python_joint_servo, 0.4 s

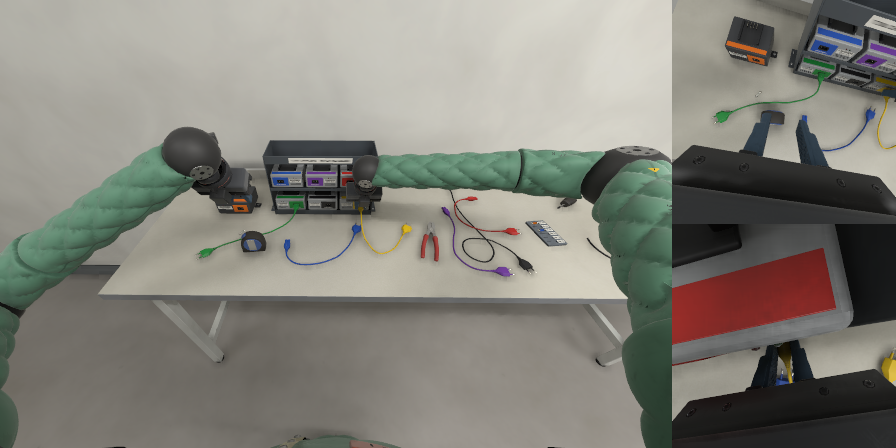R joints 87 37 -101 107 59 -72 77, 814 -87 59, 41 0 -91, 0 -100 0, 19. L joints 49 53 -40 137 53 -104 61, 641 249 225, 52 0 -85, 0 -100 0, 36. Torso joints 640. Base. Head 0 43. Camera 145 1 604, 73 0 -69, 0 -100 0
right.servo_j([1.513, 0.642, -1.757, 1.862, 1.031, -1.251, 1.346])
right.gripper.move(0.019)
left.servo_j([0.857, 0.930, -0.702, 2.389, 0.921, -1.808, 1.059])
left.gripper.move(0.036)
torso.move(0.640)
base.move(0.000, 0.000, 0.000)
head.move(0.001, 0.751)

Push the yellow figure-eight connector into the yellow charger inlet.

right.servo_j([1.513, 0.645, -1.758, 1.869, 1.015, -1.245, 1.349])
right.gripper.move(0.034)
left.servo_j([0.857, 0.931, -0.701, 2.392, 0.921, -1.809, 1.061])
head.move(0.003, 0.750)
